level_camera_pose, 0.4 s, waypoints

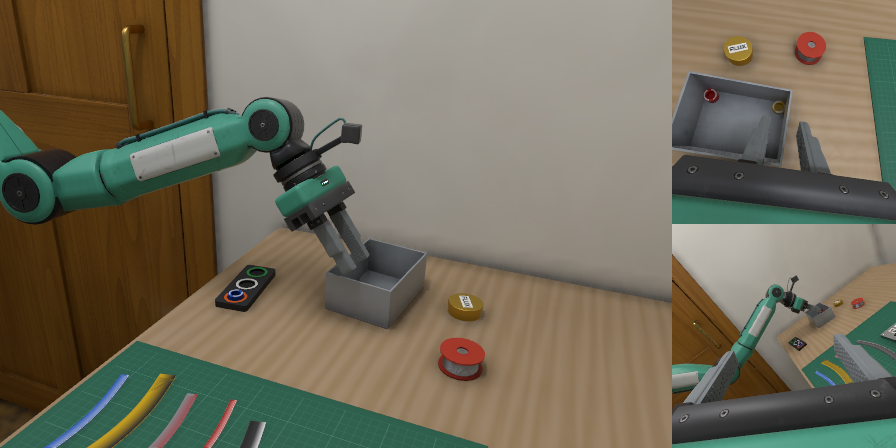R -359 137 280, 61 7 79, 72 38 -58, 110. L 34 321 650, 54 79 -28, -48 1 -88, 31. Camera 410, 1 39 92, 100 -4 0
R410534320561507579572538442110 L508580412554579472452501412031

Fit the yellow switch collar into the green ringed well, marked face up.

L509589411558575468451501413011
